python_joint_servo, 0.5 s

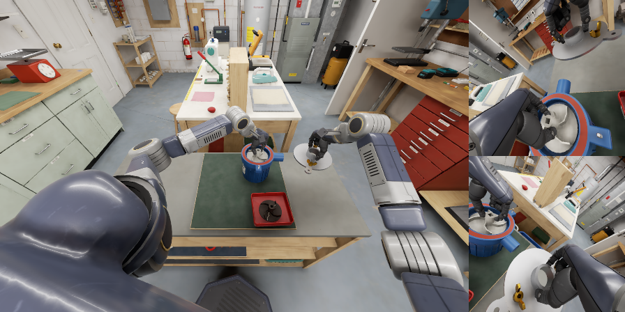R joints 1 68 -38 53 43 -74 -7, 666 5 231, -1 1 -100, 79 61 0, 30, tips 15 15 125, 15 76 126, 6 45 63, -10 43 56, -22 42 51. L joints 49 70 -78 81 64 -61 6, 607 220 180, 0 0 -100, -92 38 0, 12, tips 15 -26 124, 16 -61 125, 7 -45 63, -11 -42 56, -22 -42 51. Torso joints 624. Base. Head 31 46. Camera 104 43 686, 59 36 -72, 52 -85 0
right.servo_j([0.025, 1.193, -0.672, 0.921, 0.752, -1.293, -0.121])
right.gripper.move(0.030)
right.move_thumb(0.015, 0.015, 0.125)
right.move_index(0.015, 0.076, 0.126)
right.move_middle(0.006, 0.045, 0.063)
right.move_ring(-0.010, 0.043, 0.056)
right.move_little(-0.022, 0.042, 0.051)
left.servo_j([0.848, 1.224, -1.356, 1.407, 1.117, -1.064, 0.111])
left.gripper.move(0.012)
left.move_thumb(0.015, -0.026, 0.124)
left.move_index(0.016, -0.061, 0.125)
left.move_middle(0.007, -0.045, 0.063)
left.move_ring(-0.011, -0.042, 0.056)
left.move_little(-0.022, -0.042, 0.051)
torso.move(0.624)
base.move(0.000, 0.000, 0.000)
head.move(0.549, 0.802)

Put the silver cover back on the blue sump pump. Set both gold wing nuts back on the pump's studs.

right.servo_j([-0.142, 1.230, -0.672, 0.836, 0.779, -1.259, -0.166])
right.gripper.move(0.015)
right.move_thumb(0.016, 0.029, 0.123)
right.move_index(0.016, 0.063, 0.123)
right.move_ring(-0.011, 0.042, 0.056)
right.move_little(-0.021, 0.041, 0.052)
left.servo_j([0.860, 1.263, -1.312, 1.411, 1.172, -1.114, 0.070])
left.gripper.move(0.020)
left.move_thumb(0.015, -0.024, 0.124)
left.move_index(0.015, -0.068, 0.125)
left.move_middle(0.007, -0.043, 0.072)
left.move_ring(-0.010, -0.041, 0.063)
left.move_little(-0.022, -0.040, 0.056)
